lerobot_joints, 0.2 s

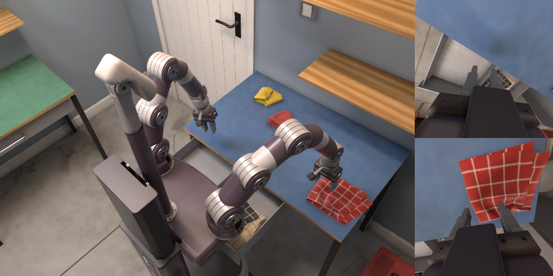R joints 16 40 10 91 -2 34 -14, 499 -319 841, 6 -3 -100, -1 -100 3, 64. L joints 9 16 10 129 19 23 -1, 366 206 894, 8 -12 -99, 42 -90 14, 30. Torso joints 640. Base. Camera -301 -607 2066, 40 51 -76, 71 -70 -9
{"right_j1.pos": 16.2, "right_j2.pos": 40.5, "right_j3.pos": 10.4, "right_j4.pos": 91.4, "right_j5.pos": -1.6, "right_j6.pos": 33.8, "right_j7.pos": -14.4, "right_grip.pos": 68, "left_j1.pos": 8.7, "left_j2.pos": 15.5, "left_j3.pos": 9.9, "left_j4.pos": 129.0, "left_j5.pos": 19.4, "left_j6.pos": 23.2, "left_j7.pos": -1.4, "left_grip.pos": 32, "t1.pos": 640.4, "forward.pos": 0.0, "left.pos": 0.0, "turn_left.pos": 0.0}

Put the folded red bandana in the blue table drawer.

{"right_j1.pos": 13.8, "right_j2.pos": 41.5, "right_j3.pos": 10.0, "right_j4.pos": 90.0, "right_j5.pos": -1.4, "right_j6.pos": 34.7, "right_j7.pos": -12.2, "right_grip.pos": 68, "left_j1.pos": 8.7, "left_j2.pos": 15.5, "left_j3.pos": 9.9, "left_j4.pos": 129.0, "left_j5.pos": 19.5, "left_j6.pos": 23.2, "left_j7.pos": -1.5, "left_grip.pos": 32, "t1.pos": 640.4, "forward.pos": 0.0, "left.pos": 0.0, "turn_left.pos": 0.0}
